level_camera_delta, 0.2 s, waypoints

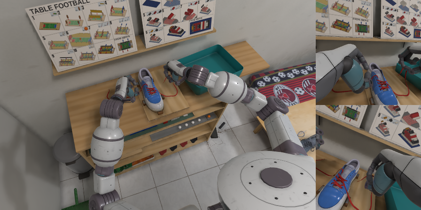R 57 871 758, -32 93 19, -37 -31 88, 0, tips 24 50 133, 29 65 136, 9 56 79. L -116 849 667, 50 72 48, 36 33 -87, 1, tips 24 -42 134, 27 -74 135, 9 -54 93. Base. Camera 1826, 0 84 54, 100 0 0

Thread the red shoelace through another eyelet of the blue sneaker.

R500499500t501509495i501491495m500500500 L499500500500500500501t500500500i500500500m500500500 B501500500
